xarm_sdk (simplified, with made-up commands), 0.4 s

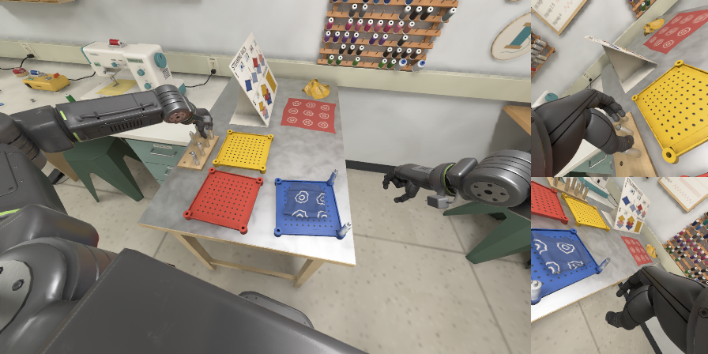R 488 -192 152, 0 0 -100, 80 60 0, 17, tips 12 18 104, 12 60 105, 6 36 62, -8 34 55, -18 33 50. L 552 402 141, 8 1 -100, -97 -23 -8, 32, tips 13 -17 104, 20 -61 105, 5 -62 105, -8 -34 55, -19 -34 49. Base. Head 20 52. Camera 124 26 561, 58 21 -79, 34 -94 0
right.set_servo_cartesian([487.6, -192.4, 152.5, 180.0, -0.1, 127.0])
right.set_gripper_position(182)
right.move_thumb(12.4, 18.4, 104.3)
right.move_index(12.4, 60.2, 105.1)
right.move_middle(5.5, 36.3, 61.9)
right.move_ring(-8.3, 34.1, 55.2)
right.move_little(-18.0, 32.9, 50.1)
left.set_servo_cartesian([551.6, 401.8, 141.4, -175.4, -0.3, -76.4])
left.set_gripper_position(338)
left.move_thumb(12.8, -16.8, 103.9)
left.move_index(19.7, -61.1, 105.2)
left.move_middle(5.1, -61.9, 105.3)
left.move_ring(-8.5, -33.6, 55.4)
left.move_little(-18.6, -33.6, 49.2)
base.move(0.0, 0.0, 0.0)
head.move(20.0, 52.0)

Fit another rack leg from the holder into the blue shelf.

right.set_servo_cartesian([487.7, -192.6, 152.3, 180.0, -0.1, 127.0])
right.set_gripper_position(179)
right.move_thumb(12.6, 18.4, 104.4)
right.move_index(12.2, 60.0, 105.1)
right.move_middle(5.5, 36.2, 62.2)
right.move_ring(-8.3, 34.1, 55.3)
right.move_little(-17.5, 32.5, 49.4)
left.set_servo_cartesian([581.7, 500.5, 119.3, -174.9, -0.3, -67.7])
left.set_gripper_position(340)
left.move_thumb(12.9, -16.6, 104.0)
left.move_index(19.8, -61.0, 105.2)
left.move_middle(5.1, -61.3, 105.4)
left.move_little(-18.3, -33.6, 48.5)
base.move(0.1, 0.2, 0.0)
head.move(19.9, 52.0)
